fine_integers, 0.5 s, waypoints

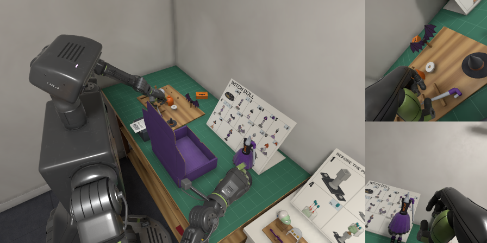R 462 -159 277, 53 57 -62, 73 6 68, 11, tips 18 28 107, 18 65 108, 7 44 74, -10 40 66, -22 39 60. L 369 549 61, -5 14 -99, -97 -23 1, 9, tips 18 -29 106, 18 -64 108, 6 -43 74, -10 -40 66, -22 -39 60. Base. Camera 142 -552 954, 24 70 -68, 94 -33 -1
46234,-15893,27686,16191,22180,13118,1106,1775,2845,10651,1769,6509,10787,658,4393,7404,-1011,4014,6577,-2161,3869,5964,36873,54861,6142,-23952,18951,1937,938,1800,-2938,10586,1761,-6436,10765,637,-4316,7382,-995,-4012,6606,-2168,-3916,5985,0,0,0

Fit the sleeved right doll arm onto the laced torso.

46216,-15904,27693,16197,22179,13129,1084,1769,2838,10651,1766,6495,10788,658,4325,7330,-1017,4010,6566,-2134,3867,5975,36528,56093,1872,-24085,18608,2272,955,1793,-2922,10593,1750,-6448,10769,635,-4318,7393,-996,-4011,6611,-2147,-3919,5996,-4,17,-2
